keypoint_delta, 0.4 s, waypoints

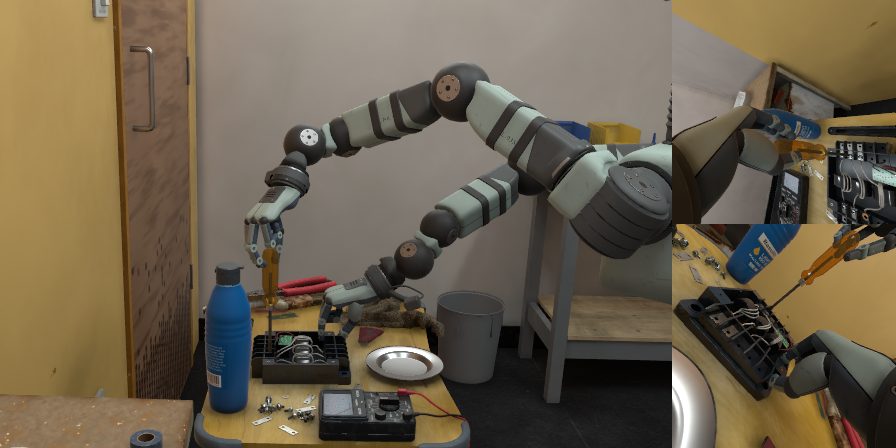R 6 535 1243, -31 95 -3, -94 -31 -14, 7, tips 13 25 104, 13 51 106, 6 38 53, -9 36 46. L -97 372 1164, 12 98 -14, 65 3 76, 16, tips 12 -24 104, 20 -51 105, 6 -56 104, -9 -36 47. Camera 566, 1 26 97, 100 -3 0

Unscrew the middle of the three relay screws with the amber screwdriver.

R500503500494498499506502501t503520493i505476488m500500500r500500500 L492501492493500511532501525t501482494i499502498m499514494r500500500
